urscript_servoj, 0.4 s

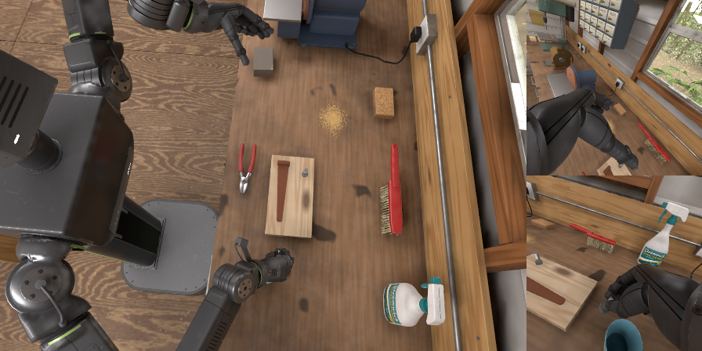R joints 60 51 -82 119 -147 52 -91, 492 -85 113, 1 45 -89, 100 0 1, 1, tips 12 33 104, 20 46 105, 4 48 105, -8 34 51, -17 33 46. L joints 20 127 21 140 -89 68 -27, 406 260 494, 72 -40 -57, -37 -91 17, 81, tips 13 10 103, 18 -89 104, 3 -89 105, -11 -90 102, -24 -88 86. Torso joints 803. Camera 458 -198 1020, -3 34 -94, 100 9 0
servoj([1.0518, 0.8987, -1.4351, 2.0856, -2.5587, 0.9043, -1.5845]) # right
rq_move(251) # right
set_thumb([0.012, 0.033, 0.104]) # right
set_index([0.020, 0.046, 0.105]) # right
set_middle([0.004, 0.048, 0.105]) # right
set_ring([-0.008, 0.034, 0.051]) # right
set_little([-0.017, 0.033, 0.046]) # right
servoj([0.3576, 2.2122, 0.3603, 2.4384, -1.5578, 1.1851, -0.4722]) # left
rq_move(0) # left
set_thumb([0.013, 0.010, 0.103]) # left
set_index([0.018, -0.089, 0.104]) # left
set_middle([0.003, -0.089, 0.105]) # left
set_ring([-0.011, -0.090, 0.102]) # left
set_little([-0.024, -0.088, 0.086]) # left
set_torso([0.803])

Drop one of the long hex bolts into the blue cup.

servoj([1.0253, 1.0208, -1.5181, 2.0978, -2.5735, 0.7757, -1.6855]) # right
rq_move(255) # right
set_thumb([0.014, 0.047, 0.099]) # right
set_index([0.018, 0.038, 0.102]) # right
set_middle([0.004, 0.040, 0.101]) # right
set_ring([-0.008, 0.034, 0.048]) # right
set_little([-0.018, 0.034, 0.044]) # right
servoj([0.3534, 2.2140, 0.3604, 2.4365, -1.5598, 1.1838, -0.4711]) # left
